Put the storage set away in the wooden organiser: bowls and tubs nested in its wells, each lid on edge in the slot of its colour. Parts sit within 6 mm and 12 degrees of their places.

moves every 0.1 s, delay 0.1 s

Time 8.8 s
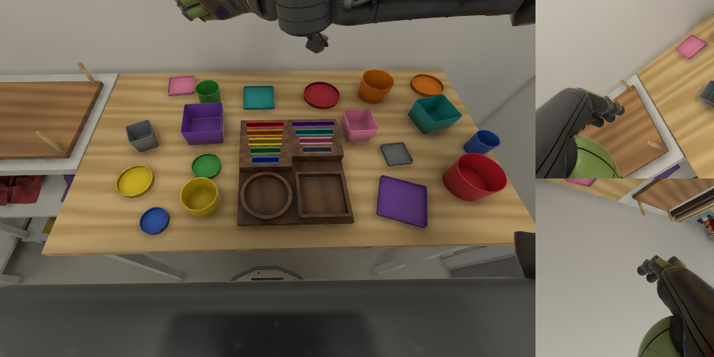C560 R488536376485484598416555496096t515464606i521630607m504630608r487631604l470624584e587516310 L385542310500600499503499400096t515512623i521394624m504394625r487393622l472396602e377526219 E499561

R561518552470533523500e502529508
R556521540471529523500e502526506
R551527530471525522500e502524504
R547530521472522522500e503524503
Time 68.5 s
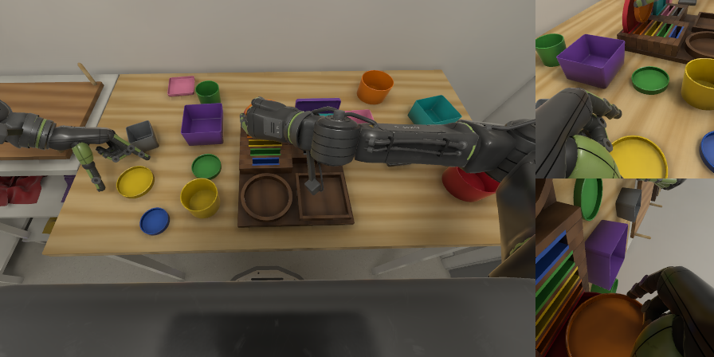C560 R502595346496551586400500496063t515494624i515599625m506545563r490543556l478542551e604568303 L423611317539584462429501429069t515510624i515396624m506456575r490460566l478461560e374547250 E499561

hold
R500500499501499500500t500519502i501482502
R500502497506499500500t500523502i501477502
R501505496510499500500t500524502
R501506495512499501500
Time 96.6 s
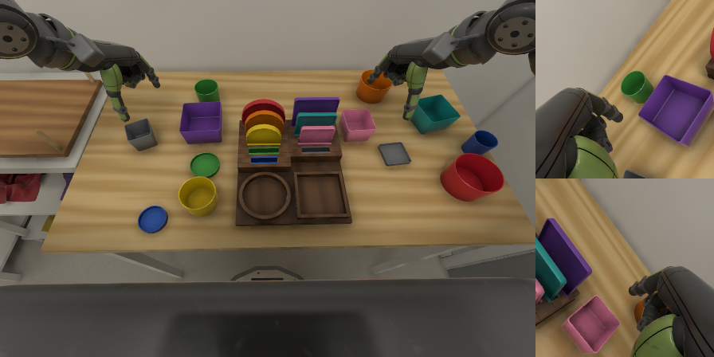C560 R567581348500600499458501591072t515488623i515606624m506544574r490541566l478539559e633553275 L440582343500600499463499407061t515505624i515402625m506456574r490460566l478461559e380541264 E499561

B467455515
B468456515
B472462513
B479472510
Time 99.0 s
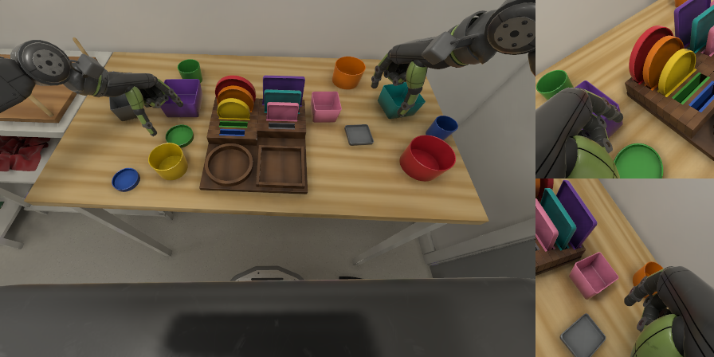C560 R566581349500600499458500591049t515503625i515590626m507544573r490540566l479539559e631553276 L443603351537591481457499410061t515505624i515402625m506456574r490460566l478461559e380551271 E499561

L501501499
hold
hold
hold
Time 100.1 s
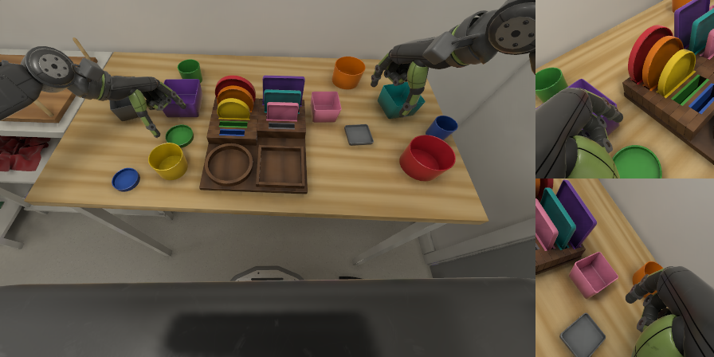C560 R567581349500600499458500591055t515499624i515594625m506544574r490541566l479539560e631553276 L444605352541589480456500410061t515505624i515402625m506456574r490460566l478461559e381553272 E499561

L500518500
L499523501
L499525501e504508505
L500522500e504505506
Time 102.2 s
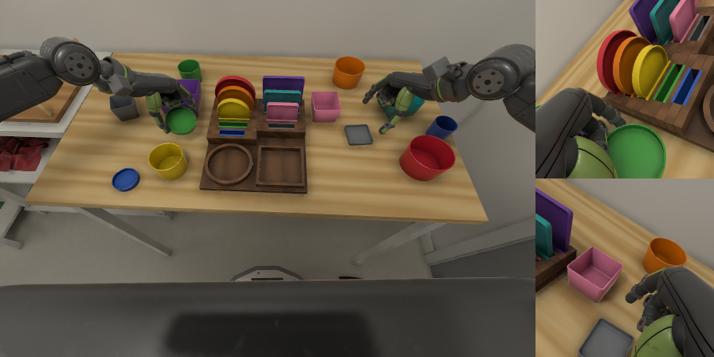C560 R567601354462592494479497598055t515499624i515594625m506544574r490541566l479539560e633558269 L452603352512599494435503424046t515495625i516412626m506456566r490460559l479460553e383550276 E499561

R502525506497509513500 L524485493519516515500e505489509
R501515503498505508500 L524488493520516514500t502488500m500499498r500499499l500499499
R500505500500502504500 L525490493521517513500
R500500499 L525491493521516512500
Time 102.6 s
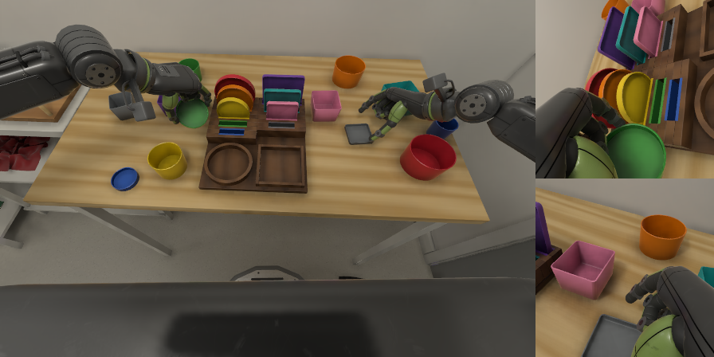C560 R568610356446584495491500600055t515499624i515594625m506544574r490541566l479539560e633562267 L462596350491597523418506443046t515495625i515412626m506456563r490459557l478459552e385545280 E499561

L524493493522516511500r499499499
L522495494522516511500
L520496495523516510500
L520498495523516509500
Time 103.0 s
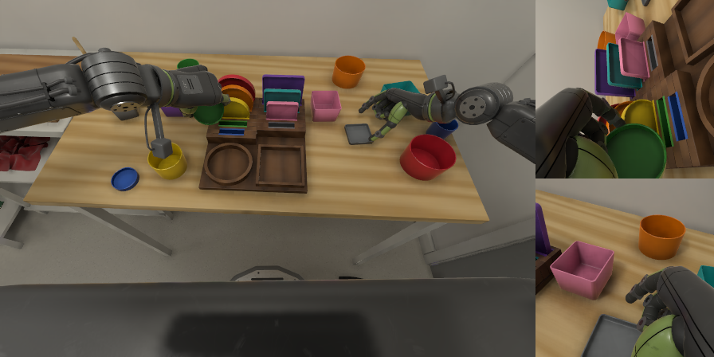C560 R568610356445584496491499600055t515499624i515594625m506544574r490541566l479539560e633562267 L472593350485582555406505467046t516495625i515412626m506455562r490458556l478459551e387546283 E499561

L517501496524516507500t500487500r500499499
L515504497524516505500
L512510501523515504500
L509515504521514503500
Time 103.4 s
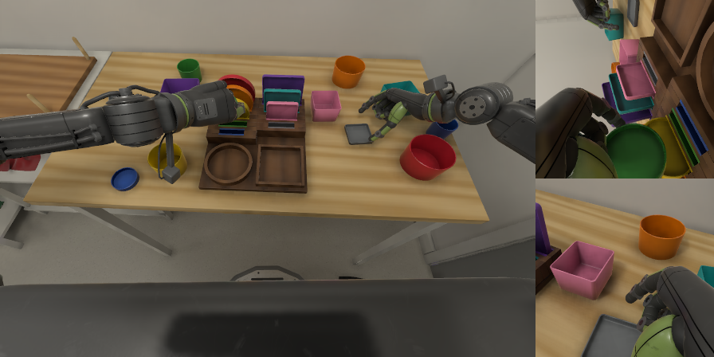C560 R568610356445584496491499600055t515499624i515594625m506544574r490541566l479539560e633562267 L480593350494556582400503491046t516495625i515412626m506455562r490457556l478459551e387553283 E499561

L505516506514510501500
L502514506507505500500
L501509504
hold
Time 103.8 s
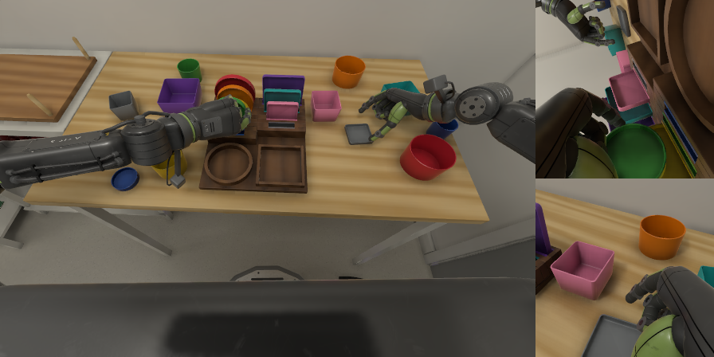C560 R568610356446584496491499600055t515499624i515594625m506544574r490541566l479539560e633562267 L483599352504541591400501504046t516495625i515412626m506455562r490457556l478459551e388562281 E499561

hold
hold
Lt499488500
hold
L498498500
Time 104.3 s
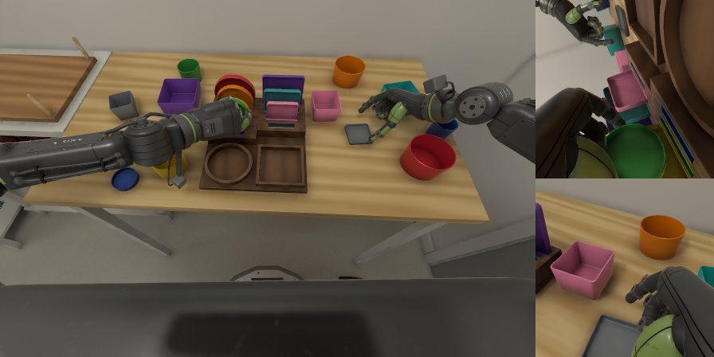C560 R568610356446584496491499600055t515499624i515594625m506544574r490541566l479539560e633562267 L483600353504541591400502503046t515495625i515412626m506455562r490457556l478459551e388563281 E499561

hold
hold
hold
L500500499503500501500t501482499i501518499m500500501
L500503499507500501500t501479499i501520499
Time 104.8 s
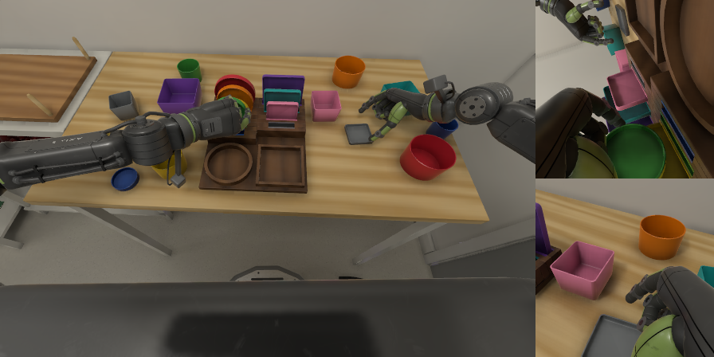C560 R568610356446584496491499600055t515499624i515594625m506544574r490541566l479539560e633562267 L482599353504541591400502503046t515495625i515412626m506455562r490457556l478459551e388563281 E499561

L499506499510500500500i502521499
L499507499511500500500t501479499
L499507498510501500500i502521498
L499506498507501500500
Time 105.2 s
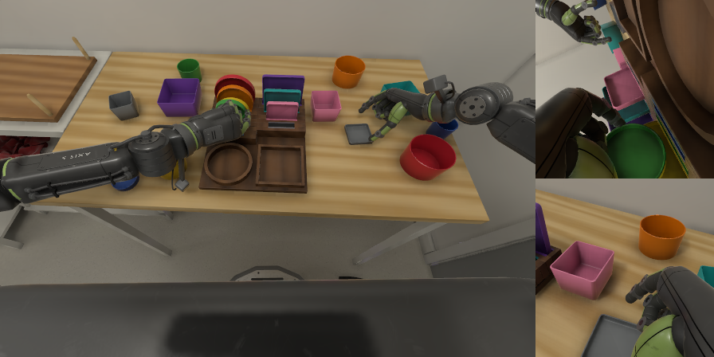C560 R568610356446584496491499600055t515499624i515594625m506544574r490541566l479539560e633562267 L482601353503530595400500503046t515495625i515413626m506455563r490457556l478459551e388571278 E499561

L499505497503500500500
L500503496
L499501494
L499500494
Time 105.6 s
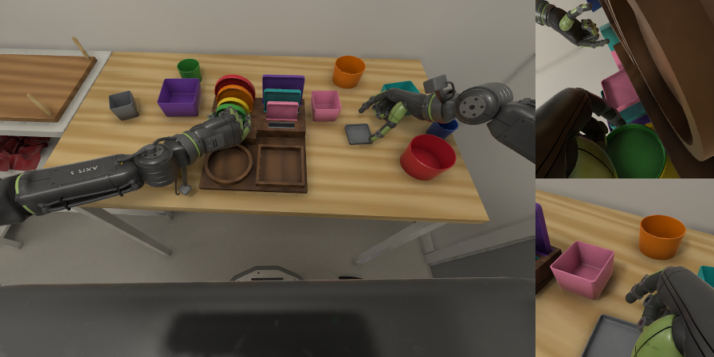C560 R568610356446584496491499600055t515499624i515594625m506544574r490541566l479539560e633562267 L482603352504524597400500504046t515495625i516413625m506455563r490457556l478459551e389575275 E499561

L499501496
L500502499499500500500t503478499m500500499
L500503502497500500500
L499503503496500500500
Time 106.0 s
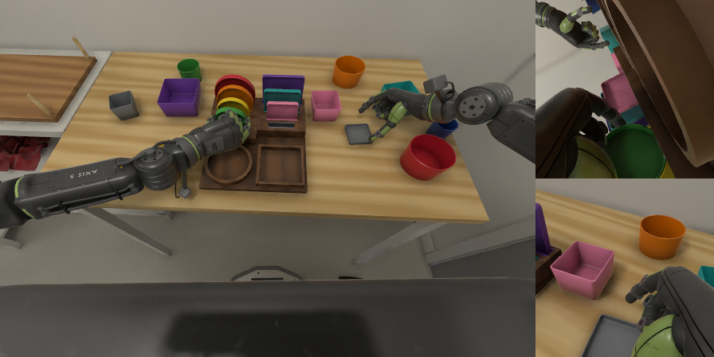C560 R568610356446584496491499600055t515499624i515594625m506544574r490541566l479539560e633562267 L482604351504524597400500504046t515495625i516413625m506455563r490457556l478459551e389576274 E499561

L499503502495500500500
L499503501494500500500
L500503501494500500500
L500503501494500500500
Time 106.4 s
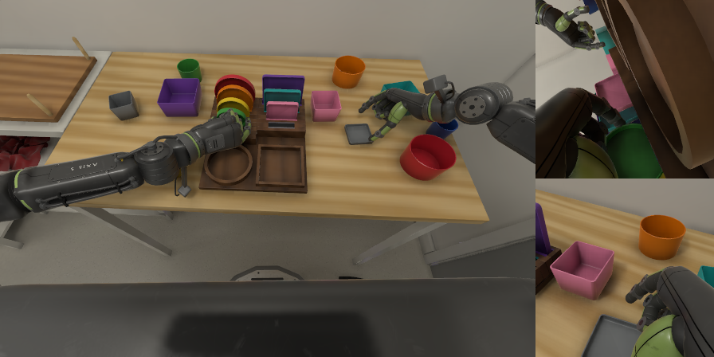C560 R568610356446584496491499600055t515499624i515594625m506544574r490541566l479539560e633562267 L482606352504531595400500504046t516495625i515413625m506455562r490457556l478459551e389573276 E499561

L499503502494500501500
L499504502493500501500
L499503501494500500500t500483499i500515499
L499501500496500500500t500494500i500505500
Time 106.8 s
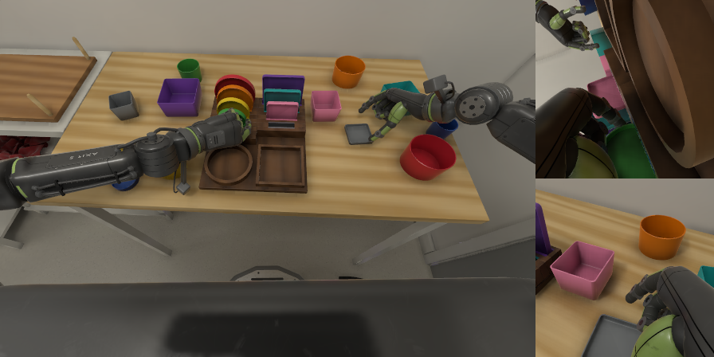C560 R568610356446584496491499600055t515499624i515594625m506544574r490541566l479539560e633562267 L482609353503540591400499504046t516495625i515413625m506455562r490457556l478459551e389569280 E499561

Lt500501500i500499500
Lt500504500i501497500
L500499499t500505500i500496500
Lt499507500i500492500m500501505r500502504l500500503
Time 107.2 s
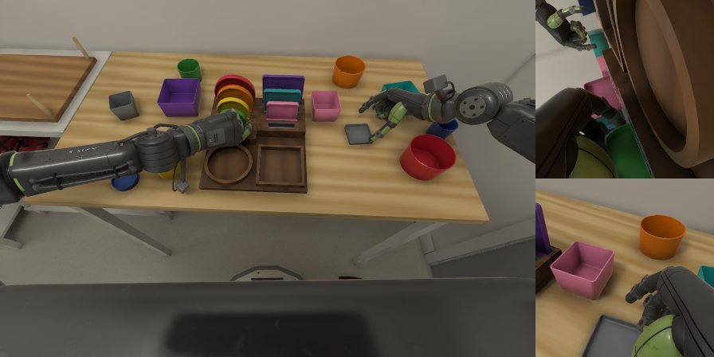C560 R568610356446584496491499600055t515499624i515594625m506544574r490541566l479539560e633562267 L482609353504544590400500504049t516497624i515411625m506455562r490457556l478459551e389568281 E499561

Lt499504500i500494500m500501506r500501504l500501503
Li500497500m500499507r500502507l501502506
Lm500500506l500501503
Lm500500505r500500504l500500503
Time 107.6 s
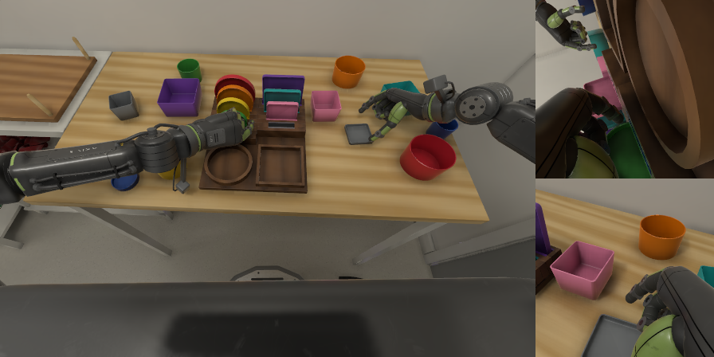C560 R568610356446584496491499600055t515499624i515594625m506544574r490541566l479539560e633562267 L482609354503544590400500504058t515503624i515404625m506455569r490459561l478460556e389568281 E499561

Lm500501504r500500502l500500502
Lr500500502
Lr500500502
R499499499 Lm500500501r500500502l501500501
R499503500
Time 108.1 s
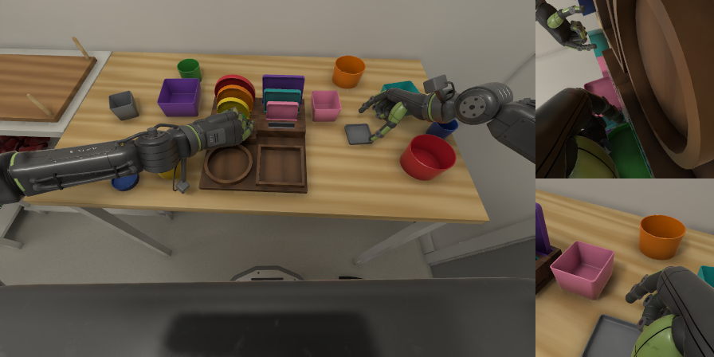C560 R568610356446584496491499600055t515499624i515594625m506544574r490541566l479539560e633562267 L482609353504544590400500504057t515503624i515404625m506456574r490459565l478460558e389568281 E499561

R499508500500501501500
R500514500499501501500 Ll500501501
R500518500
R499516499e498503502
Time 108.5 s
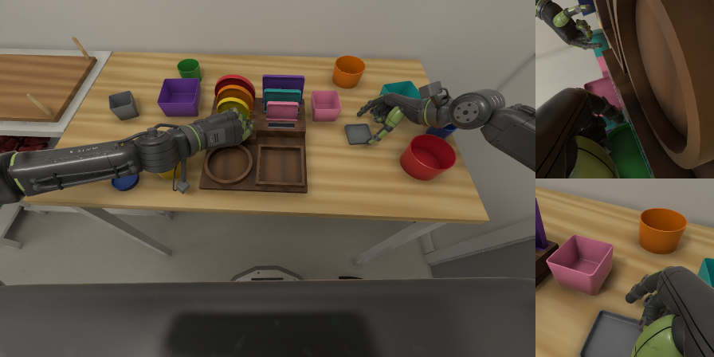C560 R568615357445583495492500600055t515499624i515594625m506544574r490541566l479539560e633564267 L482609353504544590400500504057t515503625i515404625m506456574r490460566l479461559e389568281 E499561

R500511499t500508500i500493500
R500505499t500514500i500487500
R499502499t500513500i500487500
Rt500503500i500497500
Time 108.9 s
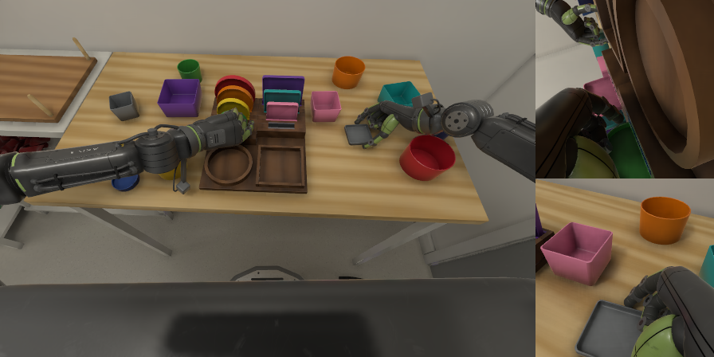C560 R568620356445583495492500600042t515508624i515586625m506544574r490541566l479539560e632565268 L482610353503544590400500504057t515503625i515404625m506456574r490460566l478461560e390568281 E499561

Rt500506500i500494500m500500498r500500498l500500499
Rt501511500i501489500m500500497r500500497l500500497
Rt501512500i501488500m500500497l501500497
Rt501514499i501487499m500500497r500500497
Rt500514499m500500497r500500497l501501498
Rm500500497l500500498
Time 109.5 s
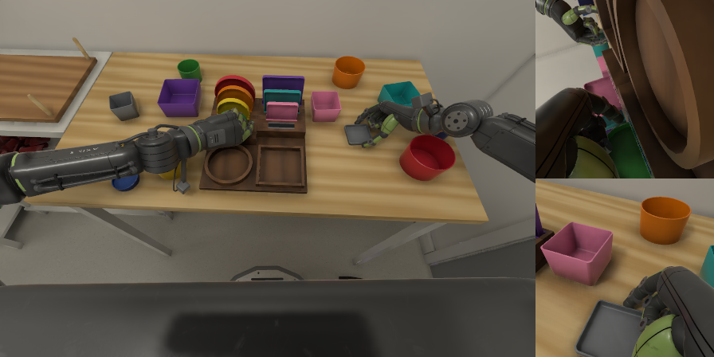C560 R568620357445583495492500600041t515509624i515585625m506544570r490540563l479539557e632566268 L482610353504544590400500504057t515503625i515404625m506456574r490460566l478461560e390568281 E499561

Rm500500497r500500497l500500498
R499498499m500500497l500500498
Rm500500497r500500497l500501498
R499499499
Rt501513499m500500497r499501498l500501498
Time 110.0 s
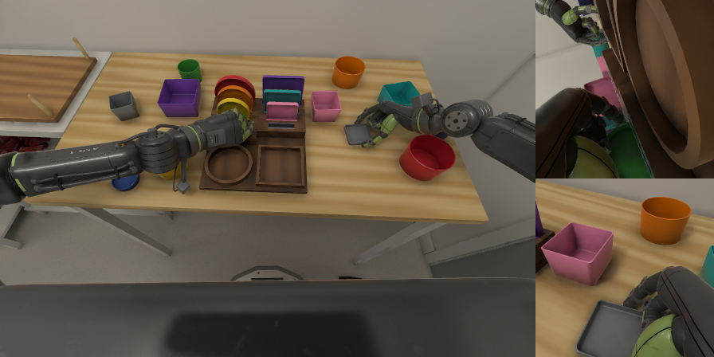C560 R568620357445583495492500600040t515509624i515585625m506544566r491540559l479540554e632566268 L482610353504543590400500504057t515503625i515404625m506456574r490460566l478461560e390568281 E499561

R499495499 L499496496500499499500
R498487499500499499500 L498491489499499499500
R492475499501496496500m500501499r500501499l500501499 L494483482494497499500t500498500i500503500
R482464500502490490500 L488475477487493498500t500491501i500509501m500500498r500500498l501499499
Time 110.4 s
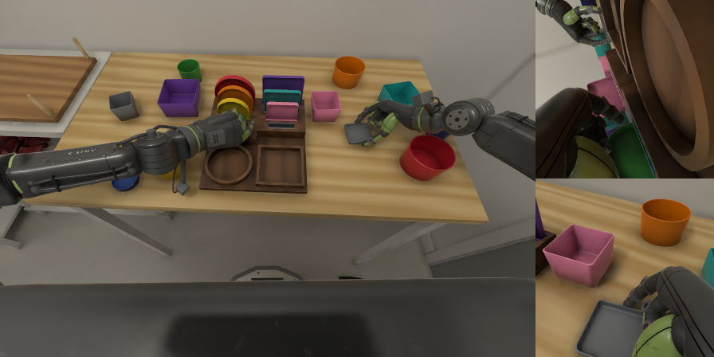C560 R567618356445583495491500600040t515509624i515585625m506544563r490541557l478541552e632565268 L482608352503544590400500503057t515503624i515404625m506456574r490460566l478461560e389568280 E499561

R473461500504485485500 L483473478480489497500t500497500i500503500m500500499r500500499l501500500e489462498
R467465500506482481500r500501499 L479477485474487496500t500490501i500510501m500500498r500500498l500500498e491457499
R466473499508481480500 L476481491472486495500t500501500i500501500m500500501r500500501l500500501
R467480497512481480500 L473483492471486495500t500502499i500497499
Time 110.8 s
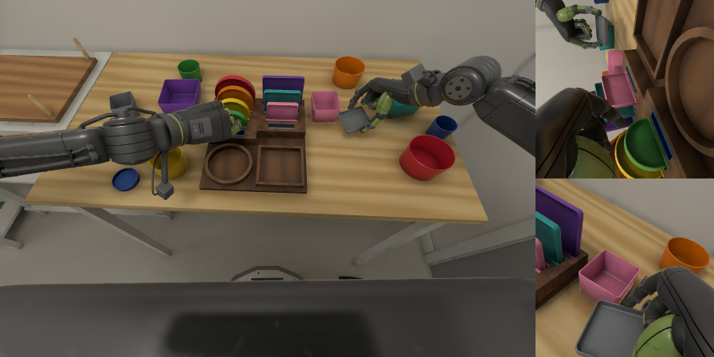C560 R558603357464593492471498596041t515509624i515585625m506545563r490542556l478542551e629563276 L475599343494567574401504489048t515497625i515410626m506456573r490460565l479461559e384553279 E499561

R470486494515481481500 L470486490471486494500i500494499l500500501
R472489492516481483500 L466487488472487492500
R473492492517481484500 L460491488472486491500
R473493492517481484500 L455495487473486489500
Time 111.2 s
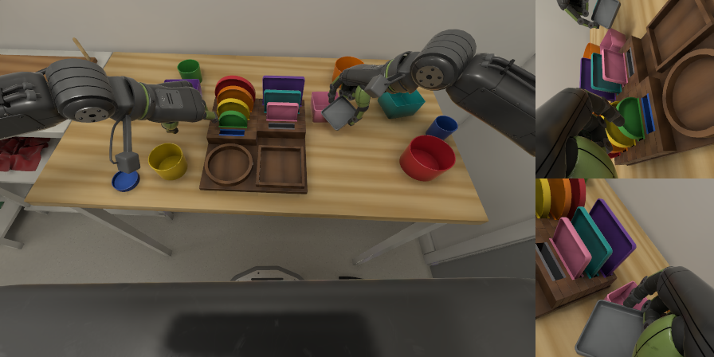C560 R546597355492600506444491583041t515509624i515585625m506545563r490542556l478542551e624562285 L462595338489591539406503467051t515498624i515408625m506456574r490460566l478461560e380542272 E499561

R474495492517481484500 L452501486473486487500
R474494492518481484500e489498514 L449507484474486486500
R475495492518482484500 L450513483475487485500
R476495492517482484500 L451519482476486484500
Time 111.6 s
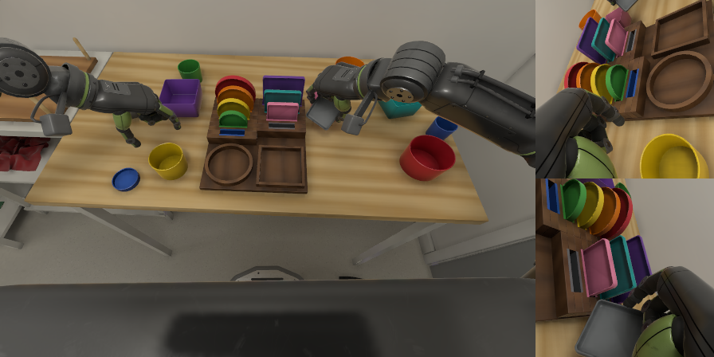C560 R536595353510594533421488560041t515509624i515585625m506545563r490542556l478542551e619562291 L442596331503600500415503447051t515499624i515408625m506456574r490460566l478461560e375543258 E499561

R476496492517481484500 L454524483478486484500
R476496492517481484500 L458527483480487484500
R476496492518481485500 L466524485483490486500
R476497493518481485500 L477517489488493490500
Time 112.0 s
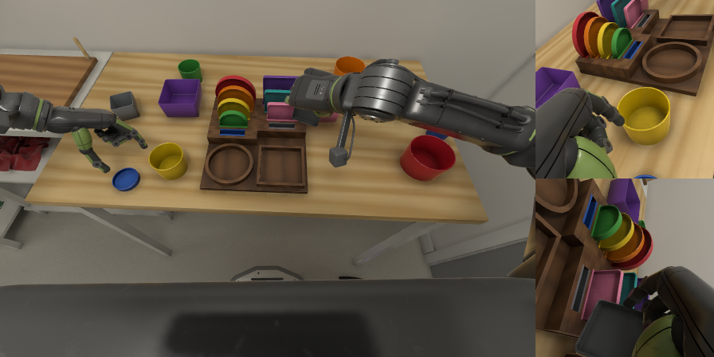C560 R526592351518578560406496533041t515509624i515585625m506545563r490542556l478542551e614563297 L423605322530591472428502430051t515499624i515408625m506456574r490460566l478461560e373546249 E499561

R477503496517482487500 L489509493494496495500
R476511500516483491500 L497503497
R481517504513487495500
R490517507507493498500
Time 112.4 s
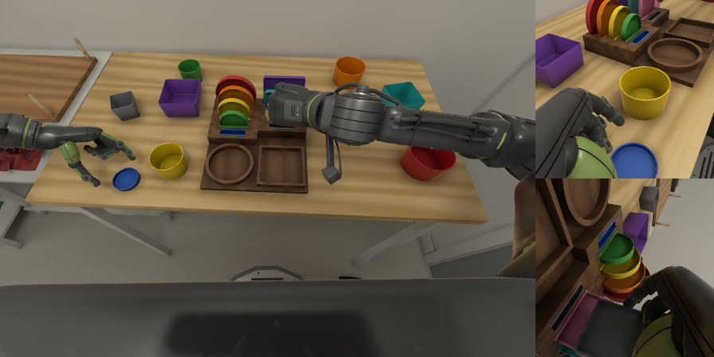C560 R514593350511556582401509507041t515509624i515585625m506545563r490542556l478542551e609565301 L417611319541584464434501425051t515499624i515408625m506456574r490460566l478461560e373548248 E499561

R498512506
R501505502 L501499499
R501501499
hold
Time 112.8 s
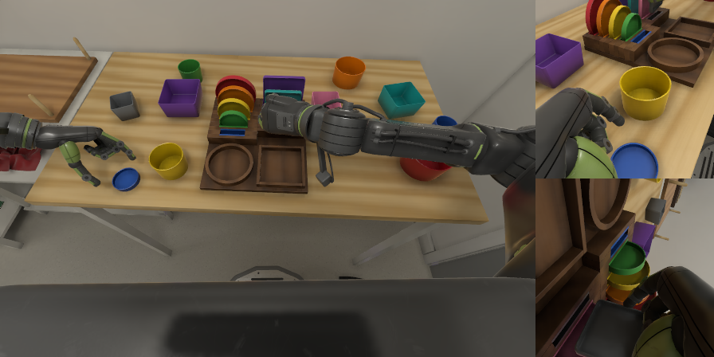C560 R511599353507551586401510502041t515509624i515585625m506545563r490542556l478542551e607569300 L417611319541584464434500425051t515499624i515408625m506456574r490460566l478461560e373548248 E499561

R501499499
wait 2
R503499500 L502499499
L503499499
hold
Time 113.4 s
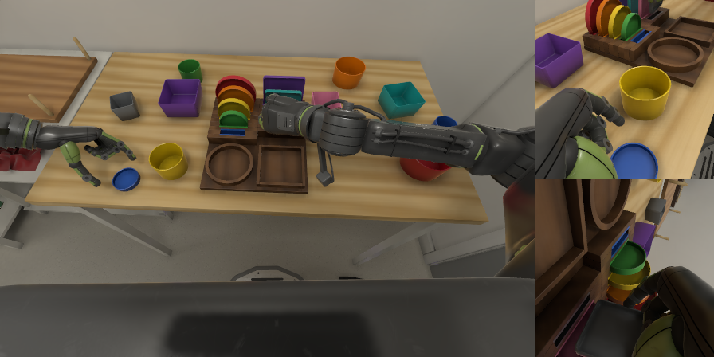C560 R512599353507551586401510502041t515509624i515585625m506545563r490542556l478542551e607569300 L417611319541584464434500425051t515499624i515408625m506456574r490460566l478461560e373548248 E499561

hold
hold
R501500498503500500500t501518499i501481499
R501503498507500500500t501521498i501479498e500507497
R502506497510501500500t501522498i501478498
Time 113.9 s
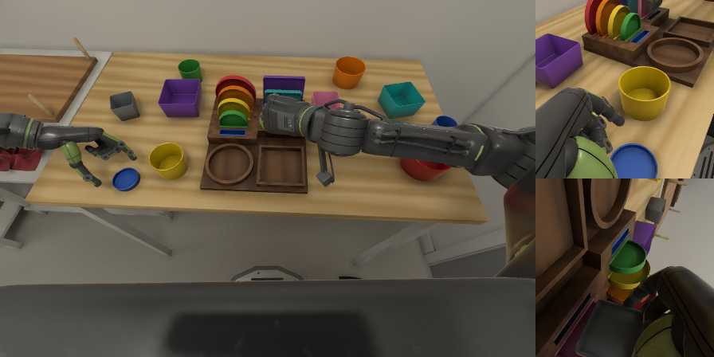C560 R512599353507550587401510502041t515509624i515585625m506545563r490542556l478542551e608570300 L417611319541584464434500425051t515499624i515408625m506456574r490460566l478461560e373548248 E499561

R502506497511501500500
R501506497512500499500
R500506497510500499500
R501505497
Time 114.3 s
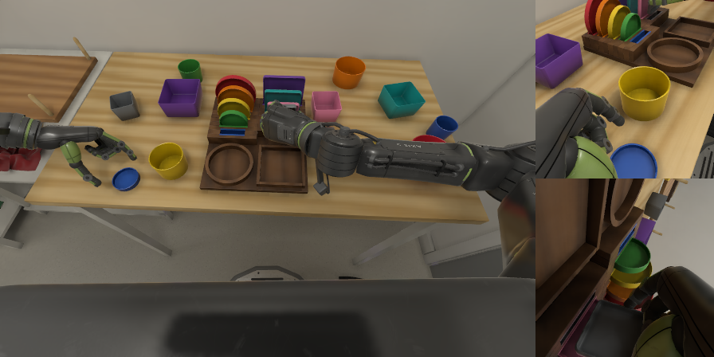C560 R512601352508535593401510504040t515509624i514584625m506545563r490542556l478542551e608576297 L417611319541584464434500425051t515499624i515408625m506456574r490460566l478461560e373548248 E499561

R501504496
R501502495
R501500494
R500500496
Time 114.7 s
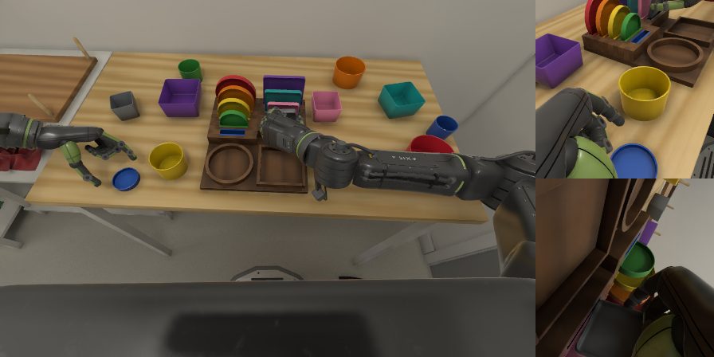C560 R512603351508532595401510505040t515509624i514584625m506545563r490542556l478542551e607579295 L417611319541584464434500425051t515499624i515408625m506456574r490460566l478461560e373548248 E499561

R499502498
R499502501498500501500
R500502502496500501500
R502502503495499502500
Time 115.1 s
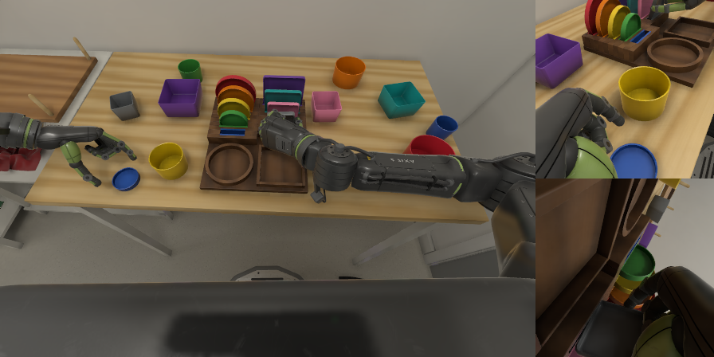C560 R511604351508533594401509505040t515509624i514584625m506545563r490542556l478542551e607579295 L417611319541584464434500425051t515499624i515408625m506456574r490460566l478461560e373548248 E499561

R503503502495499504500
R504503501496499505500
R504503501496499505500
R503503501495500505500
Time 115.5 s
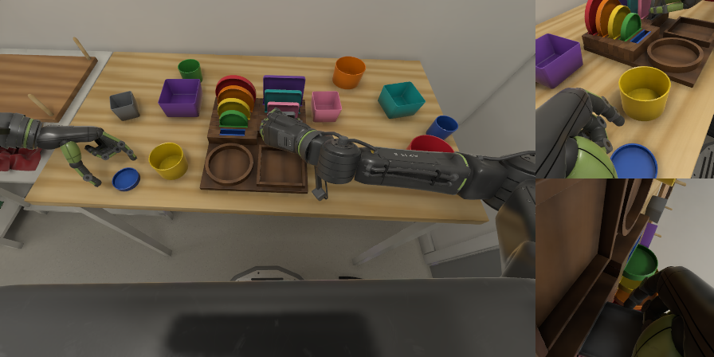C560 R512606351505539592400505503040t515509624i514584625m506545563r490542556l478542551e609578294 L417611319541584464434500425051t515499624i515408625m506456574r490460566l478461560e373548248 E499561

R503503502494500504500
R502504502494500502500
R502504502493500501500
R501503502493500502500t501521498i503479498
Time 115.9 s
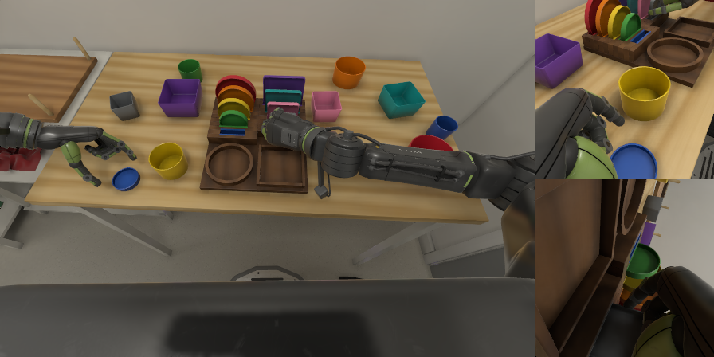C560 R513608353503547588400500503040t515509624i514584625m506545563r490542556l478542551e610577294 L417611319541584464434500425051t515499624i515408625m506456574r490460566l478461560e373548248 E499561

R501501501495500501500t500510500i501490500
R501500500t500499500i499500500
Rt500498500i499502500
Rt500496500i499504500
